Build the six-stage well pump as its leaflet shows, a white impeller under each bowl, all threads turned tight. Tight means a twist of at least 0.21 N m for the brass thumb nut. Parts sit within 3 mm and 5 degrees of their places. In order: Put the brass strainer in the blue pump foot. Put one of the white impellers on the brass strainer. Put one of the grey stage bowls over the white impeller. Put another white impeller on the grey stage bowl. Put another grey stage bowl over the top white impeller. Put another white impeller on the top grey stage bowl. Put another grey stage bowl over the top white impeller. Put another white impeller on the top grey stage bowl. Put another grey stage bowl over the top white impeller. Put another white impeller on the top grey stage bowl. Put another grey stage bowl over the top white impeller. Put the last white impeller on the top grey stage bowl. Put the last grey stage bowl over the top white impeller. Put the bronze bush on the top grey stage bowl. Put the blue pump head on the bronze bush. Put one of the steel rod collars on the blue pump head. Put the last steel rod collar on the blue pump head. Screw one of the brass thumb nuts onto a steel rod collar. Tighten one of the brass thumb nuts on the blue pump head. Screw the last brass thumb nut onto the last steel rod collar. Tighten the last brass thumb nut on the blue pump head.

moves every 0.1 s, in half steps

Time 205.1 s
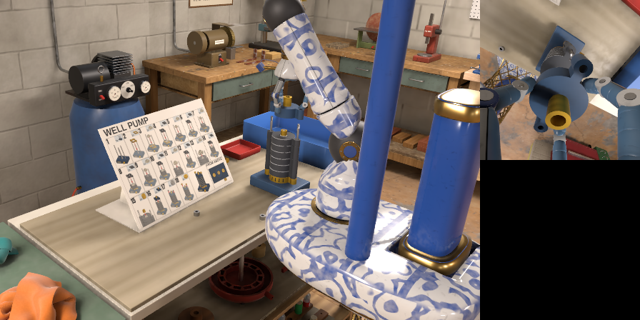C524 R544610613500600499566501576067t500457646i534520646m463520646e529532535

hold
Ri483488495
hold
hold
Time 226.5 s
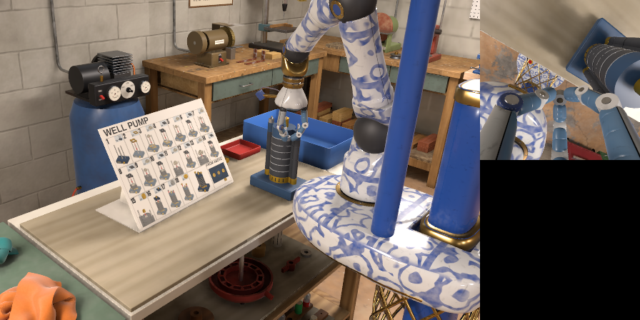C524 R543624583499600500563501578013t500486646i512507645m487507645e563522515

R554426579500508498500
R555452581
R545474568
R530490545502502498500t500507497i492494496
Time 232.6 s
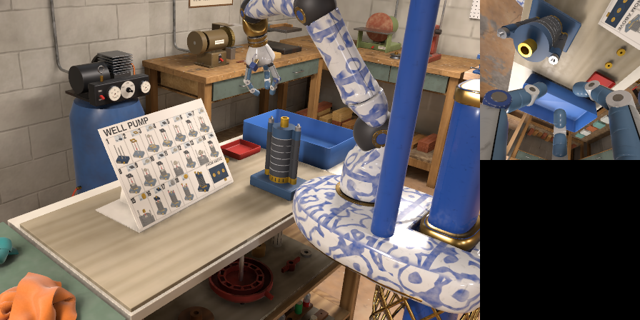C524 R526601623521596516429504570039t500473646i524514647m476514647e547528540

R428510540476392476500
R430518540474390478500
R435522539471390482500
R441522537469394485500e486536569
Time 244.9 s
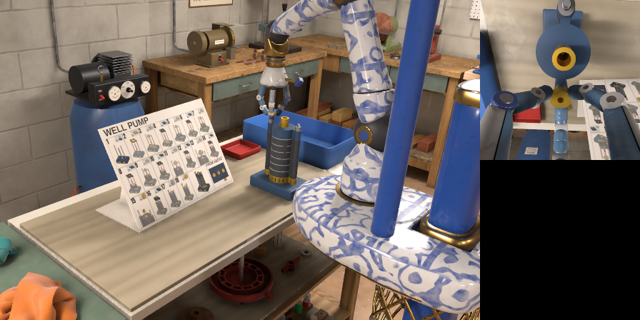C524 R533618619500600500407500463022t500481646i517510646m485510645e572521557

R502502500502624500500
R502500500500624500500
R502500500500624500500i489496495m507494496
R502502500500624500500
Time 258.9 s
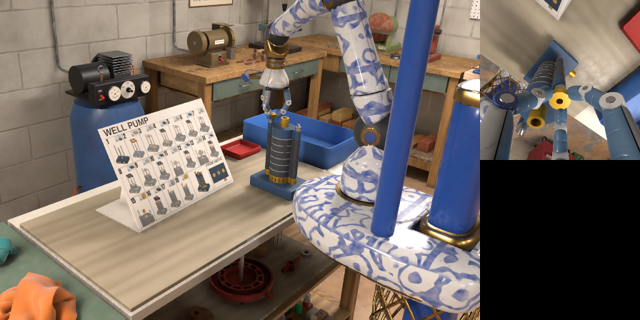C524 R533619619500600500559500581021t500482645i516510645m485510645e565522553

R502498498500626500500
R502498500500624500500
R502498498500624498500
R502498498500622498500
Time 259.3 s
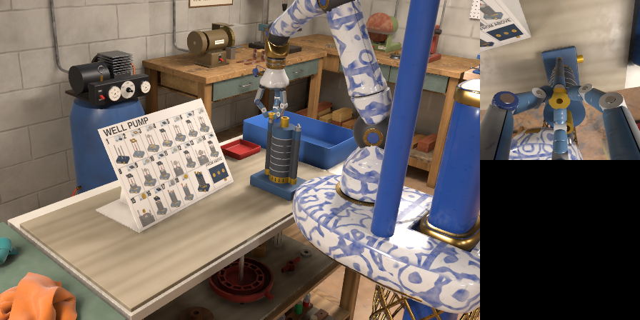C524 R533619619500600500600500505021t500482646i516510645m484509645e562523551

R500498498500624500500t500516492i479489488m519487488
R500498498502624500500
R500498498500616498500t500512495i484492492m514490492
R500498500500580498500t500504499i494497498m505496498
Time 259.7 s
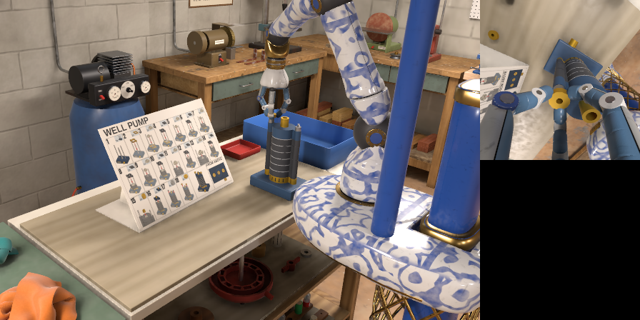C524 R533619619500600500576500435021t500481646i516510646m484509645e558524549

R500498500500540500500t500499500i500501500m499500500
R500498498500514500500t500499500i501501500m499500500
Rt500498499i501501499m499501499
Rt500498499i501501499m498501499
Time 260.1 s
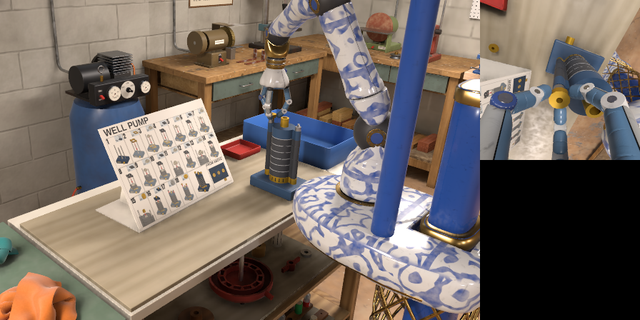C524 R533619619500600500562500422026t500479646i518511646m483510646e556524548

Rt500498499i502501499
R500500500500492500500
R500500502500450500500t500499501m498501501
R502500502500404500500t500498501i502501501m498501501
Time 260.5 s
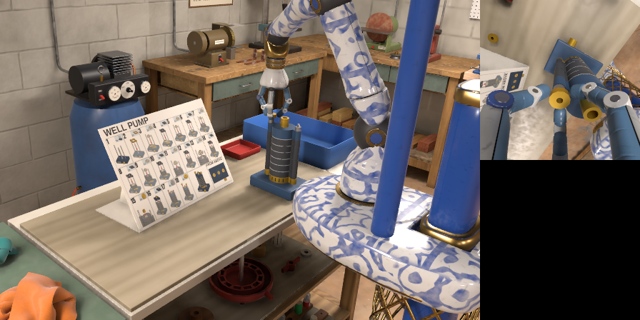C524 R533619619500600500579500439030t500477646i519512645m481512645e557524548

R502498500500380500500i502501501m498501501
R500498500500376500500m498501501
R498500500498374500500
R500500500498376500500t500499500
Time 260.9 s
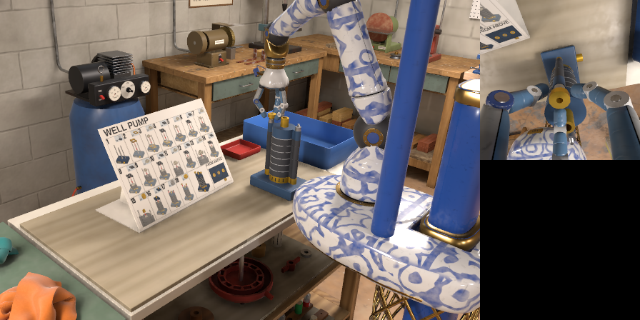C524 R533619619501600500597499523033t500475646i521513646m479512646e562523551

R500498500498376502500
R502500500500376502500
R500500500500376500500
R500500500500376500500i501500500
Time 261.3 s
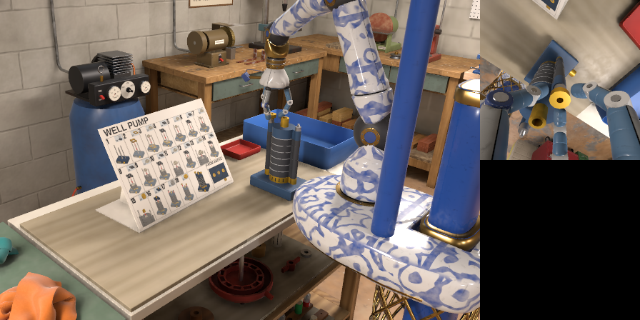C524 R533619619500600500543499590034t500475646i521513646m479512647e566522553

R500500500498376500500
R500500500498374500500
R500500500498374500500
R500500500500376500500
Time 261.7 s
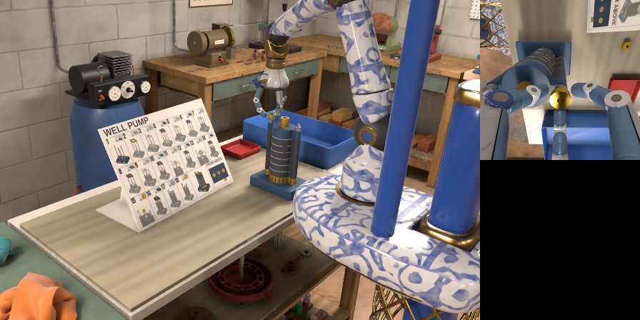C524 R533619619500600500456500590034t500475646i522513646m478512647e568522555

R500498500500376500500
R500498500498376500500
R500500500498376500500
R500500500498374500500
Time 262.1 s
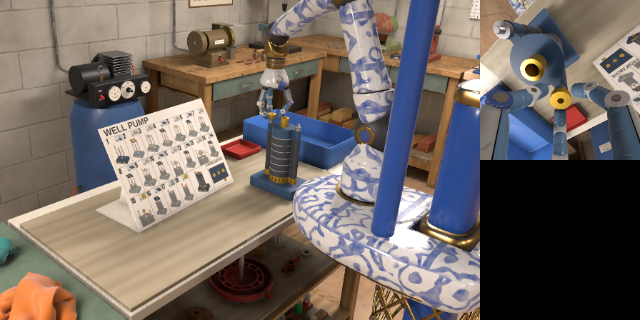C524 R533619619500600500403500522034t500475646i522513646m478512647e571521556

R500500500500374500500
R500500500500376500500
R500500500498376500500
R500498500498376500500e504500502
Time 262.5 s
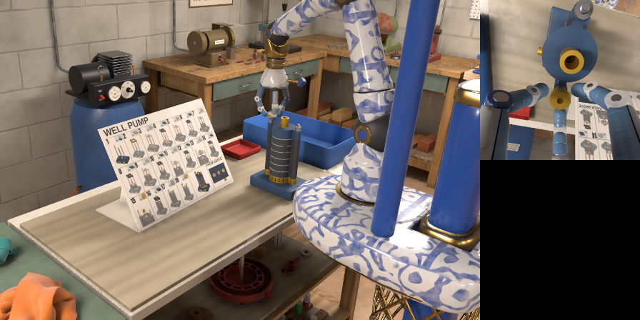C524 R533619619500600500422500437034t500475646i522513646m478513647e573521558

R500500500500376500500
R500500500500376500500t500502500i499499500m502499500
R502500500500376500500t500504500i497498500m504497500
R500500500498384500500i497498501
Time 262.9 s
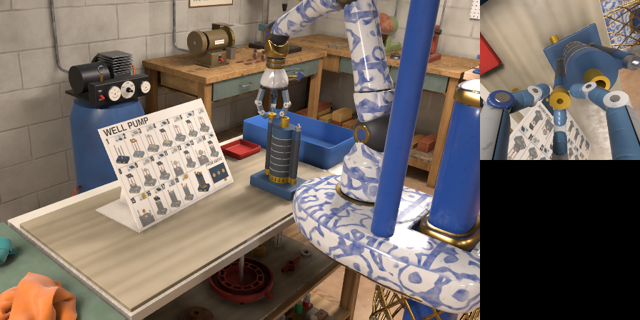C524 R533619619500600500500500400030t500477646i520511646m481511647e574521558

R500500500500424500500t500504501i497498501m504498500
R500500500500472502500t500504500i496498500m503499500
Rt500505498i493496496m508496496
R500500498500500500500t500511494i486492492m517491491
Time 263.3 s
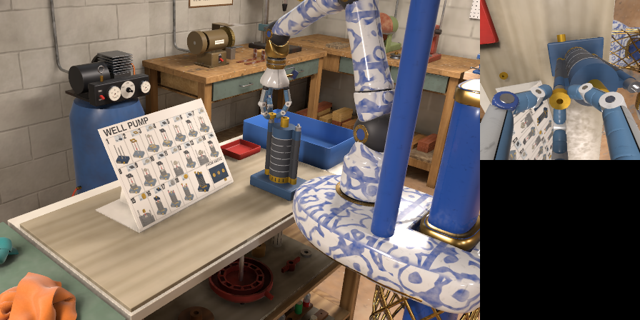C524 R533619619500600500522500402023t500480646i516509646m482510647e575521559

Rt500509495i489494493m515492492
R500498500t500510495i489494494
R502498500500508500500t500511495i487493493m515492492
R502498500500550500500m517491491
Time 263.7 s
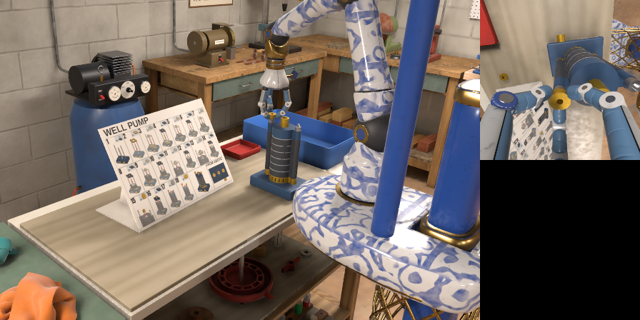C524 R533619619500600500516500401022t500481646i516508645m483509646e575521559

R500498500500594500500t500512495i486493493
R500498500500618500500t500513494i484493492m518489490
R502498500500622500500t500514493i481492490m519487488
R502498500500624500500t500516492i479491488m521486486
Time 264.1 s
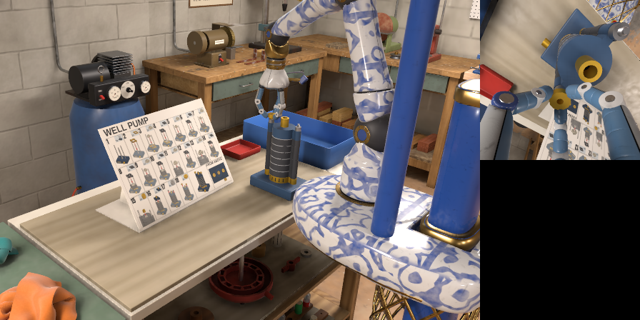C524 R533619619500600500438500421021t500481645i516507645m484510646e573521558

R500498500500624500500m521485486
R500498500500624498500i479492488
R500498500500624498500m520485486
R500498500502626500500t500515493i479493489
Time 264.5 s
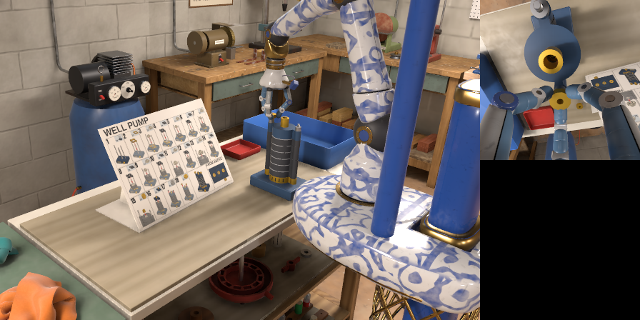C524 R533619619500600500400500499021t500482645i516507645m485510646e571521557

R502496500502624500500
R502496500500622500500
R500498500500624500500t500514493i479493489m519485487
R502498500500624500500
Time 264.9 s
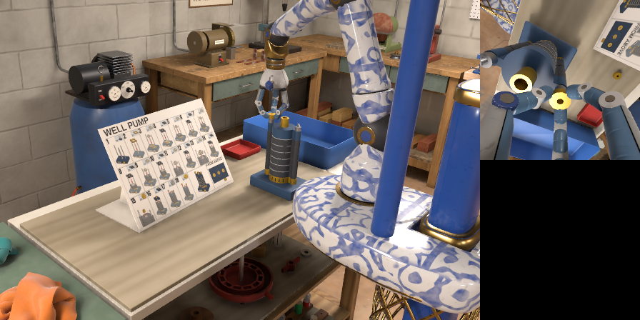C524 R533619619500600500428500569021t500482646i516508645m485510646e569522555

R502498500500624500500i480494490m518485488
R502498500500622500500i480494490
R502498500502624500500t500514493e483502489
R502498500502624498500m518486488
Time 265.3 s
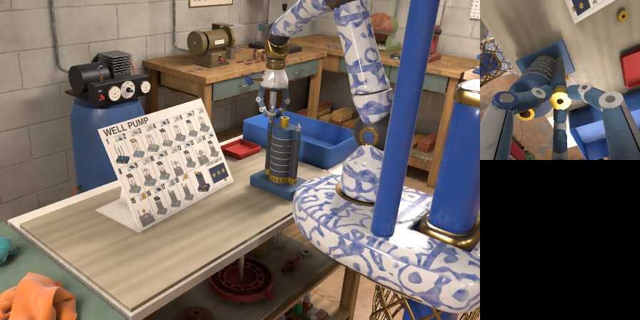C524 R532620619500600500508500600021t500481646i516508645m484509646e567522554

R502498500500624498500
R502498500500624500500
R502496500502624500500
R502498498502624500500
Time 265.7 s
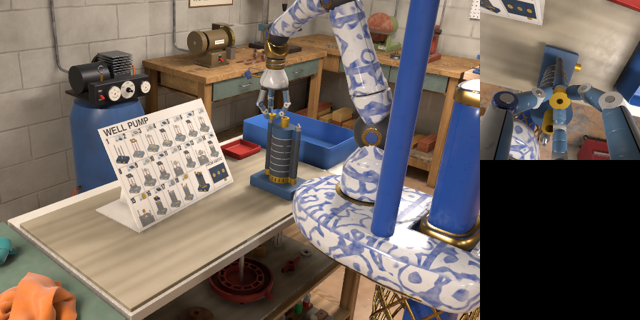C524 R532620619500600500588500547021t500481646i516508645m484509646e563522552

R502498498500624500500
R502498498500622500500
R502498498500624500500
R502496498500624500500
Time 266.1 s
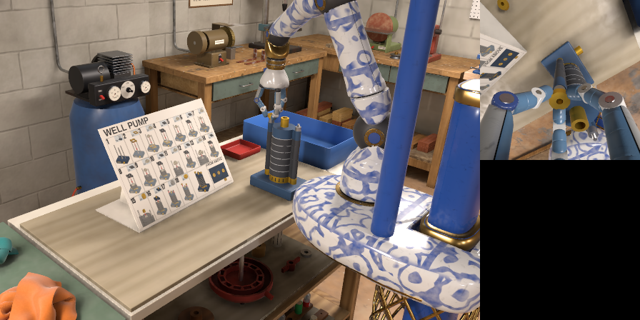C524 R533620619499600500592501461021t500481646i515508645m483508646e560523550

R500496498500616498500t500511495i486495493m515490492
R500496498500580498500t500504498i495499498m505497497
R500498498500540500500t500499500i501500500m500501500
R500498498500514500500t500499500i501501500m499500500
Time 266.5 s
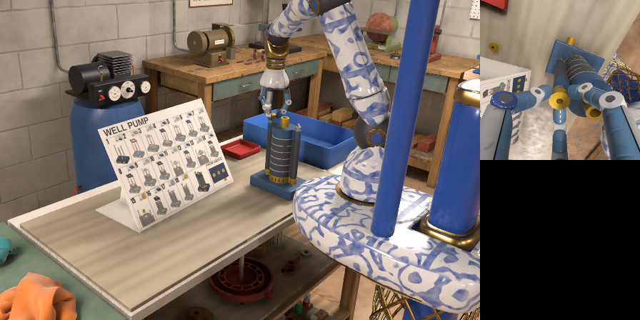C524 R533620619500600500563500422024t500479646i517508646m482510646e557524548

Rt500498500i501501500m499500500
R500498500t500498500i501502500m498500500
Ri502502500m498501500
hold
R500500500500478500500t500499500m498502500
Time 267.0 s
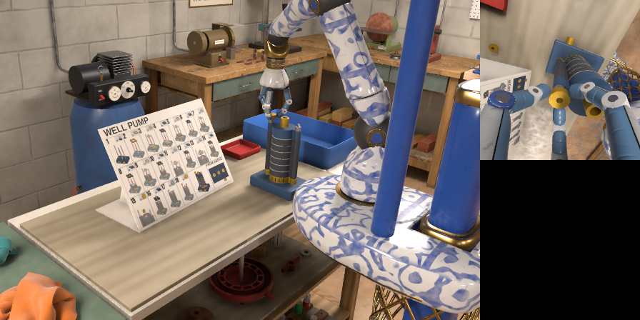C524 R533619619500600500563500422028t500477646i519510646m481510646e557524548

R500500500500430500500t500499500i502502500m498502500
R502500500500392500500t500498500m498502500
R502500500500378500500
R500498500498376500500i501501500
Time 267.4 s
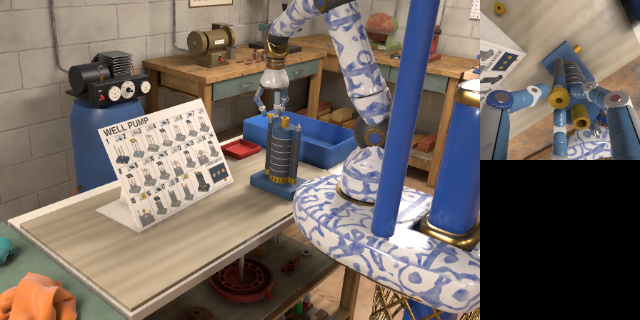C524 R533619619500600500597500476033t500475646i521512646m478512646e560523550

R500500500498376500500i501500500
R500500502498376502500i501500501
R502500500500376502500
R502500500500374500500m499503501
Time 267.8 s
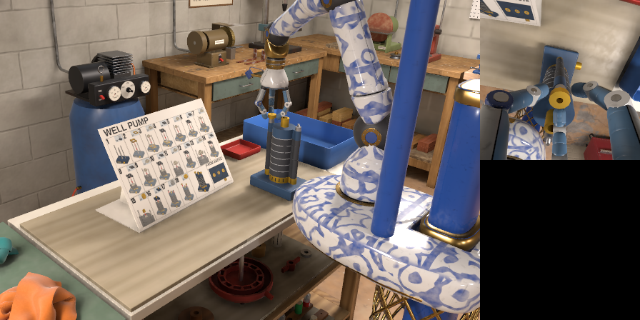C524 R533619619500600500586500551034t500475646i522512646m479511646e564522552

R500498500500374500500
R500498500498376500500m499501500
R500500500498376500500
R500500500500376500500
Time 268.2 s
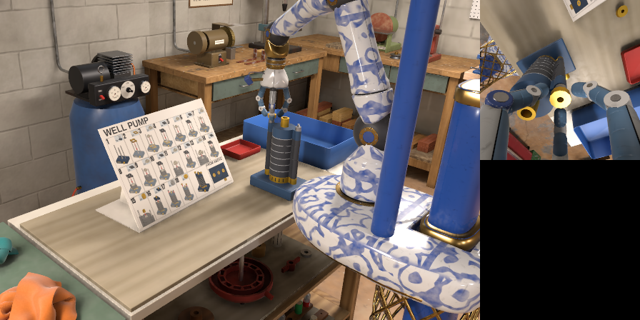C524 R533619619500600500502500600035t500475646i522512647m478513646e567522554

R500500500500376502500
R502500500498376500500
R502500500498376500500
R498500500500376500500
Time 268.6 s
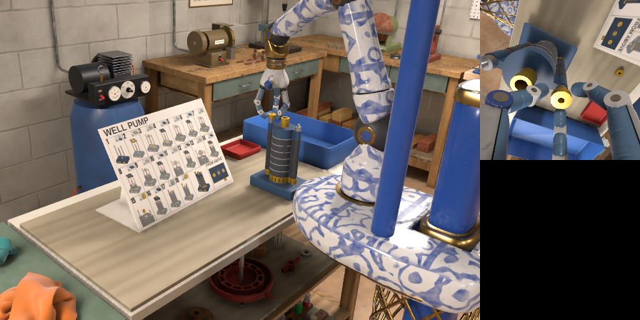C524 R533619619500600500431500572035t500475646i522512647m478513646e570521556

R500500500500376500500
R500498500500376500500
R500498500498376500500
R500500500498374500500
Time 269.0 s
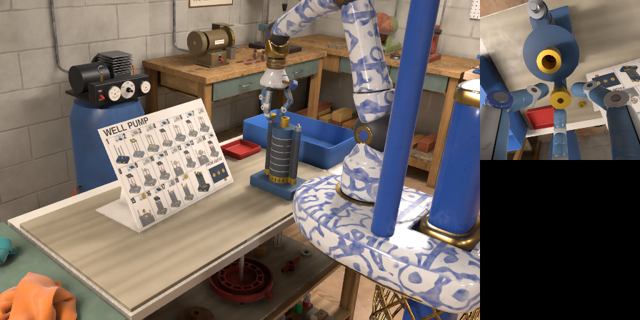C524 R533619619500600500402500480035t500475646i522512647m478513646e572521557

R500500500500376500500e502500502
R500500502500376500500
R500500500500376500500
R502502500500376500500t500504500i495498500m504498500
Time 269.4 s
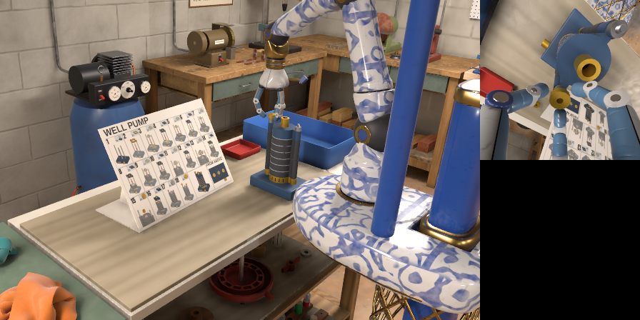C524 R533619619500600500454500411035t500475646i522512647m478513646e573521558

R500502500500376500500m508495500
R502502500500400500500i497497500m504498500
R502502500500446500500t500504500i496497500m504497500
R502500500500482500500t500504501m500501500
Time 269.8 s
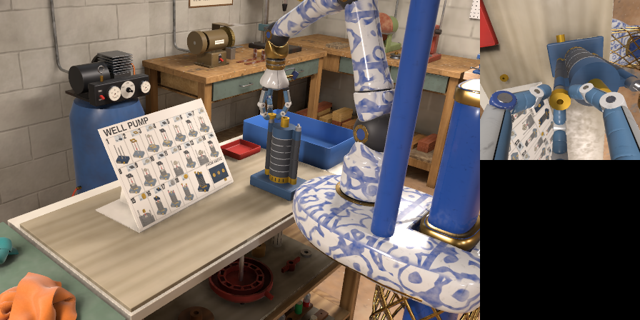C524 R533620619500600500520500402026t500479646i517510647m481510647e575521559

R500500500i500499500m501500500
Rt500503498i495496497m507497497
R500500500500522500500t500510494i485490491m518490491
R500500498500568500500t500512493i482489489m520489489
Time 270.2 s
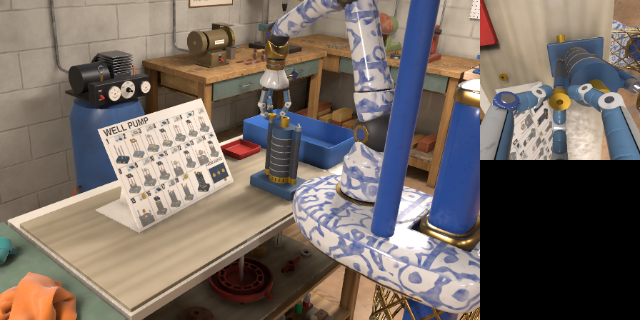C524 R533620619500600500521500402024t500481647i516510647m481510647e575521559

R500500500500604500500t500514493i481489489m520489489
R502498500500618500500t500516492i478489487m521488487
R502498500500620500500t500517491i476489485m522487486
R502498500502618500500t500519490i474487483m525485484
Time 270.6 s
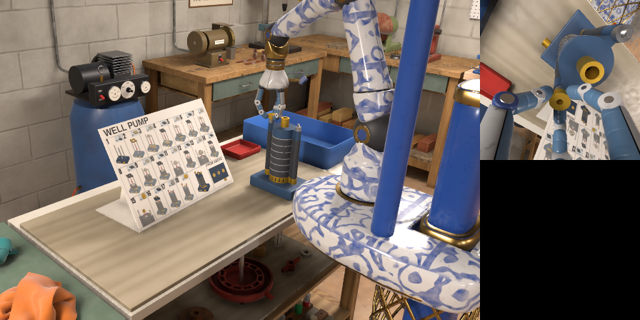C524 R533620619500600500441500419021t500482646i516509646m483509646e573521558

R502498500502618500500t500521489i472485481m527484481
R500498500500620500500t500520489
R500498500500620500500i472485480m528485481
R500498500500620500500
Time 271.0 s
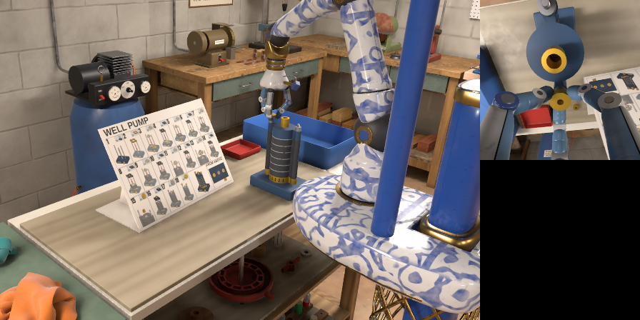C524 R533620619500600500400500491020t500482645i515509646m483509646e571521557

R500498500500620500500
R500498500500620500500
R502498500500618500500
R502498500500620500500
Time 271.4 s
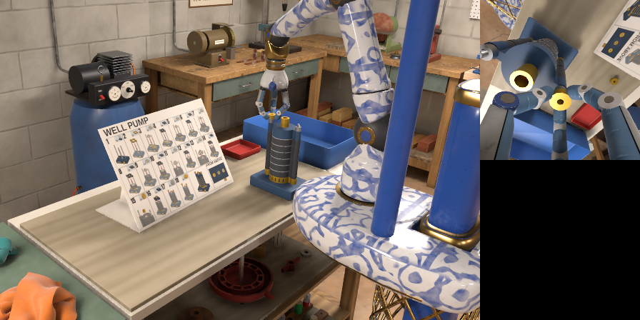C524 R533620619500600500428500569020t500482645i516509646m484509646e569522556

R500498500500612498500
R500498500500592498500
R500498500502578500500t500518490i472488483m523485484
R500498500502572500500t500514493i477492488m517488489
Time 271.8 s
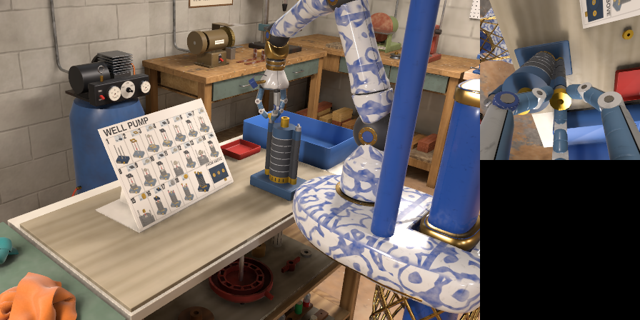C524 R533620619500600500489500599020t500482645i517508646m485510646e567522554

R500498500500572500500
R500498500500572500500i476492487
R500498500500572500500t500516492i474490485m520486487e487502491
R500498500500570500500t500519490i471489482m522484485
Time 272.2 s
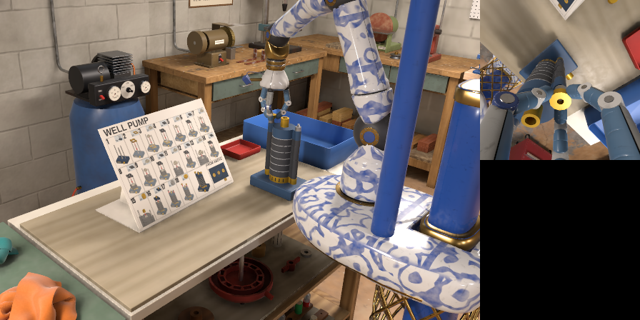C524 R533620619500600500539500592021t500482646i517508646m485510646e566522553

R500498500500572498500t500521488i469488479m524483482
R502498502500572500500
R502498502500564500500
R502498500500546500500m524482483
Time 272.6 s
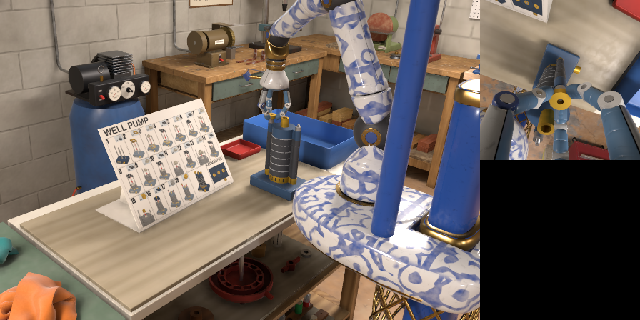C524 R533620619500600500578501563020t500482645i517507646m485510646e563523552

R500500500500494500500i468490480
hold
Ri468491480m523480482
hold
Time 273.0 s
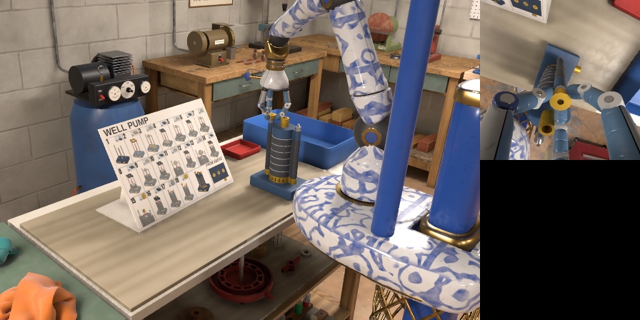C524 R532620619500600500576501565020t500482645i516508646m485510646e564522552

hold
R502500500500516500500
R502500500500532500500
R502500500500538500500
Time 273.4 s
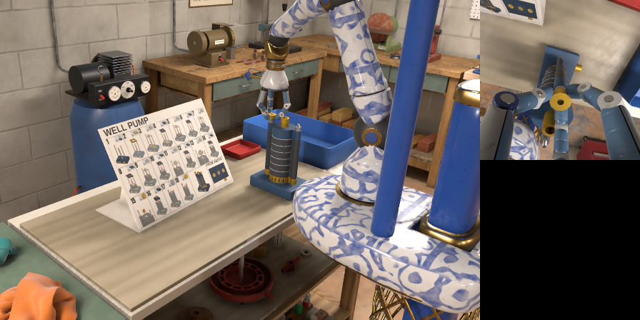C524 R532620619499600500584501554020t500482645i517507646m485511646e563523552

R502500500500540500500t501520489i467492480m522479483
R502500500500540500500
R502498498500540500500t501520489i467495480m521476482
R502498496498540500500t501518490i470497482
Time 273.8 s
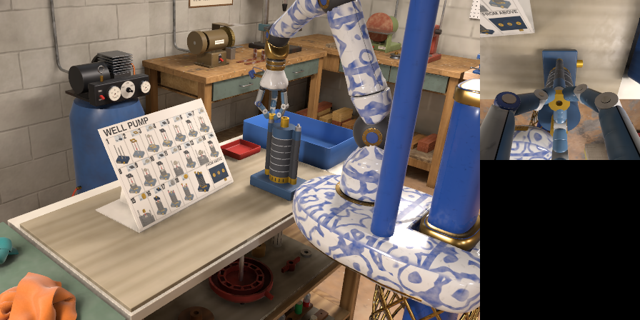C524 R532620619499600500596501529014t500485644i512505644m486508645e562523552

R502498496498540500500t500517491i476488483m525485482
R502500496500540500500i477488484m526487482
R502500494500540500500
R502500496500540498500i475492485m523484484
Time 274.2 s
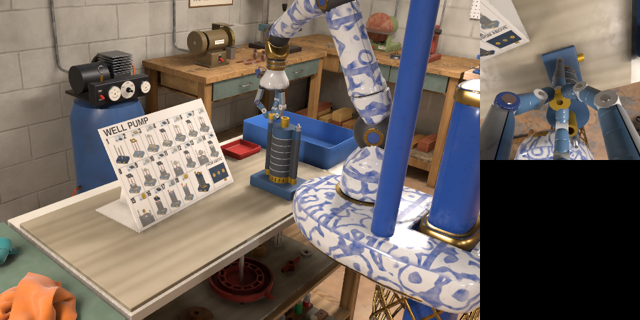C524 R533620619499600500600501502015t500484645i515501644m488511645e561523551

R502500498498540498500
R502500498500540500500t500516491i473496485m519482485
R502500498500540500500i473498485m517480486
R502500498500540500500t500515492i473500486m515479487
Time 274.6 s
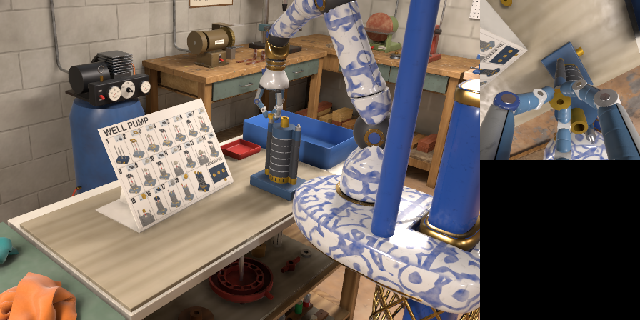C524 R532620619499600500597501474018t500484645i517500645m489513645e560523550

R502500498498540500500i472501486m514478487
R502500498498540500500i471501486
R502500498500536498500t500517491i470501485m515476486
R502500498500524498500
